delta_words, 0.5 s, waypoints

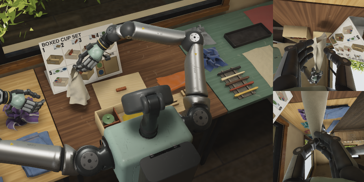R -202 1210 1094, -69 64 -34, 44 0 -90, 0, tips 0 -7 146, 23 -3 145, 0 8 149, -23 -4 145. L -396 1349 997, 73 57 36, -43 -2 90, 28, tips 0 24 145, 23 -22 146, 0 -22 147, -23 -22 146. Base. Camera 1554, 4 78 62, 100 -5 0

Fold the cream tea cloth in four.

R right 1 tipleft 1t500509496i500500500m500489496r500500500 L right 1 up 1 close 1t500499500i500500500m500500500r500500500 B500500500
